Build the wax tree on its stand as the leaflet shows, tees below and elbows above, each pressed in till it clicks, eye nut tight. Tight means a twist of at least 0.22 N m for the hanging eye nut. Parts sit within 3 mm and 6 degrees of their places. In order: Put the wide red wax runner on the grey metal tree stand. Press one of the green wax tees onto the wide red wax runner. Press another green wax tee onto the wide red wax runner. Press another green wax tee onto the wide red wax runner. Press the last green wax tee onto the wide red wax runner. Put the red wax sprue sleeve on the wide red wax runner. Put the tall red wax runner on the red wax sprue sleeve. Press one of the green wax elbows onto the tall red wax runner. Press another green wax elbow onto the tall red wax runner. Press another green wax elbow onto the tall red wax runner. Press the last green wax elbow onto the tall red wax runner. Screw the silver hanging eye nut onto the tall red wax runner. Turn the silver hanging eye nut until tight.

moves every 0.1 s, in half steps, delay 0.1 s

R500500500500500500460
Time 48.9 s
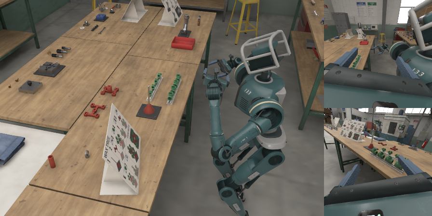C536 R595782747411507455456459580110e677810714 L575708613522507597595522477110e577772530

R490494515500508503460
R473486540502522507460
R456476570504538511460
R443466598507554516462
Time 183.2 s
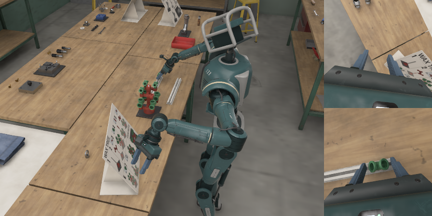C536 R496810774443580515524499597069e590728745 L477738470460587470441500581054e573705480

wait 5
R502500501
hold
hold
hold
R500502500499500502460
R500502500499500502460
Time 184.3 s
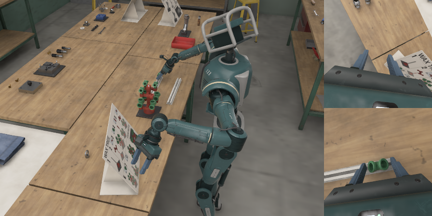C536 R496810775443580516524499597069e589729745 L477738470460587470441500581054e573705480

R500500500500500500460
R500498500500500500460
R500500500500500500490
R500500500500500500490
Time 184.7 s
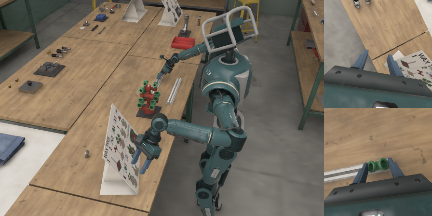C536 R496810775442580515524499597055e589729745 L477738470460587470441500581054e573705480

R500486500500500500490
R500462500
R498438483
R497420456
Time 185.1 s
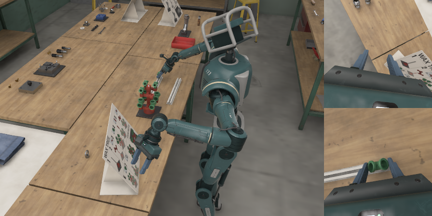C536 R496808775442580515524499597055e591727745 L477738470460587470441500581054e573705480

R495414431
R494414412500498500500
R495420402
R494426397
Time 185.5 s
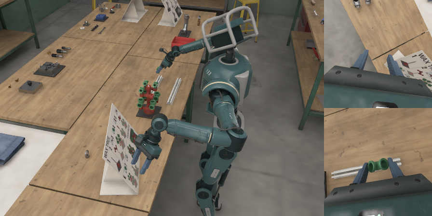C536 R495789761442580515524499597055e598720746 L477738470460587470441500580054e573705480

R494430394
R495432392
R495434390
R494438387
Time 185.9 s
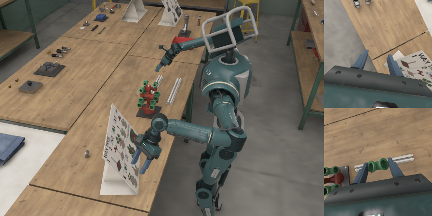C536 R494774741442580515524499597055e598717746 L477738470460587470441500580054e573705480

R494442387501498498500
R496444385e428512493
R495450382e416512488
R494458381e401518479
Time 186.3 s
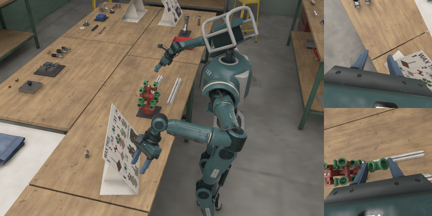C536 R493761716442580515523499597055e587720746 L477738470460587470441500580054e573704480

R492466380e387518467
R489478377e381514456
R486498378
R484524381
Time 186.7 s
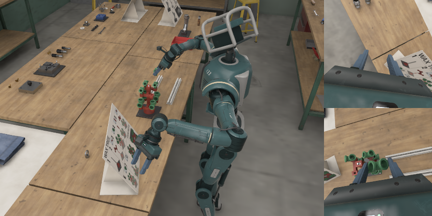C536 R491751686442580515523499597055e563724739 L477738470460587470441500580054e573705480

R481548394
R480564414
R486558442
R493534471
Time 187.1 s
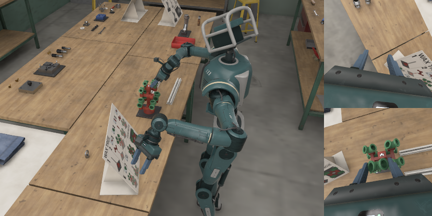C536 R487759665442580515524499597055e543731724 L477738470460587470441500580054e573705480

R498514490
hold
hold
hold
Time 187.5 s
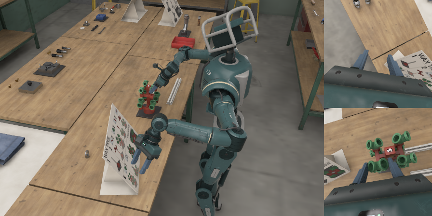C536 R485765659442580515523499597055e541734721 L477738470460587471441500581054e573705480

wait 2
R496506499498502499500
R491514498500504497500
R494514498
R498510499
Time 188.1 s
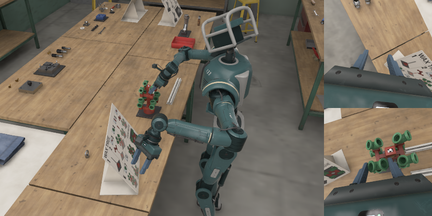C536 R485766659443581515524499597055e541735720 L477738470460587471441500581054e573705480

R500508500
R500510500
R500510500
R500510500
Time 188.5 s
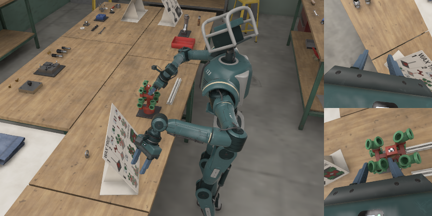C536 R484769659443581516525499597055e541736720 L477738470460587470441500581054e573705480

hold
hold
R500500500
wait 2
R500504500502500501500
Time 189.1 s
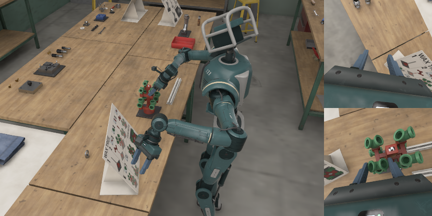C536 R484770659443581516525499597055e541736720 L477738470460587470441500581054e573705480

R498510499503500503500
R498514499503500503500
R500520500
R500524500501500498500
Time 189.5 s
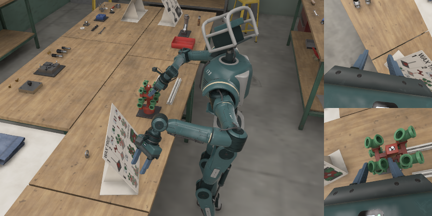C536 R484771659441579517525498597055e541737720 L478737470460587471441500581054e573704480

R500526500
hold
R499522502
R499512502
R499500502498500493500
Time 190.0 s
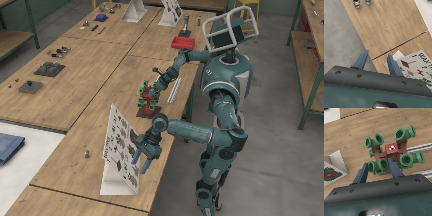C536 R484771658440578518525497597055e541737719 L478738470460587471441500581054e573704480

R499492502497500495500
R499486502495500496500
R499486502
hold
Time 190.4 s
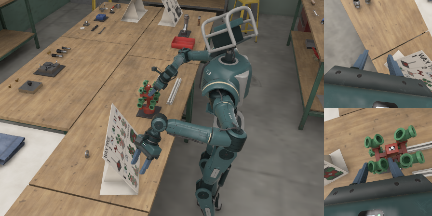C536 R484770659443581515525499597055e541736720 L477738470460587470441500581054e573705480

hold
hold
hold
R499506502502500501514
R499512502
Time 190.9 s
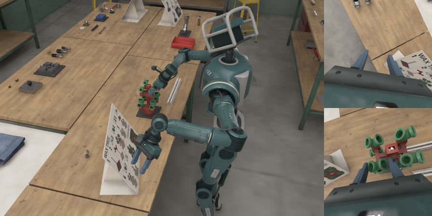C536 R484769659443581515525500597055e541736720 L477738470460587471441500581054e573705480

hold
hold
R501502498
R501498498
R511480496
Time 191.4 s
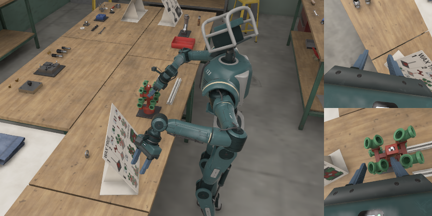C536 R484771659443581516525499597069e541737720 L477738470460587471441500581054e573705480

R519460495500498500500e493476502
R521446497500494500500
R517440504500490497500
R493436528500480497500
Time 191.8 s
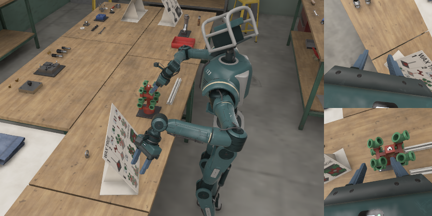C536 R488762658442581513522500598069e541733721 L477738470460587471441500581054e573704480

R467434550500470497500
R458450554497472497500
R466472542498478499500
R479488522
